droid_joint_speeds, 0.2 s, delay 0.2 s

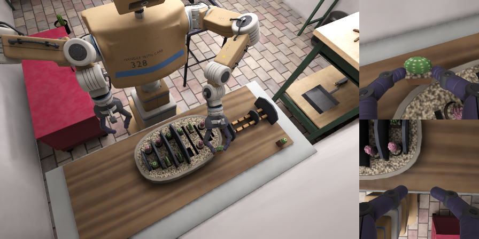R joints 150 35 -118 123 -70 29 -96, 367 -249 222, 24 0 -97, 0 -100 0, 31, tips 0 -24 146, 0 24 147. L joints 114 11 -115 91 -47 -22 -117, 591 75 144, 72 -20 -67, -27 -96 0, 33, tips 0 25 146, 0 -25 147. Torso joints 458. Base. Camera 729 -197 872, -40 23 -89, 46 89 3

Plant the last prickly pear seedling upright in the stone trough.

[0.00, 0.00, 0.00, 0.00, 0.00, 0.00, 0.00, 0.75, 0.000, 0.000, 0.000, 0.000, 0.000, 0.000, -0.03, 0.19, 0.01, -0.30, 0.61, 1.14, -1.24, 0.86, 0.000, 0.000, 0.000, 0.000, 0.000, 0.000, 0.000, 0.000, 0.000, 0.00]
